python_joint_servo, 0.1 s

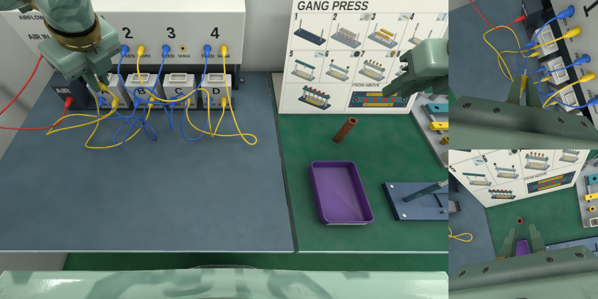R joints 129 75 -115 125 -124 89 -156, 466 -340 212, 35 0 -94, 0 -100 0, 26. L joints 120 45 -111 111 -130 108 -97, 504 264 198, 19 28 -94, 81 -59 -1, 12. Torso joints 289. Base. Head 0 59. Camera 154 0 508, 51 0 -86, 0 -100 0
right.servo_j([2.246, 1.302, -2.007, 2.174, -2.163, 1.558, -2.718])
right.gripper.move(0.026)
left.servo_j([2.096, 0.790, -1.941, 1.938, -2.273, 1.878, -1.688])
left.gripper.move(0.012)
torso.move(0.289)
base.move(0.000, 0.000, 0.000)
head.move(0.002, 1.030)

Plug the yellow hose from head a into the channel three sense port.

left.servo_j([2.082, 0.729, -1.914, 1.922, -2.256, 1.821, -1.760])
left.gripper.move(0.000)
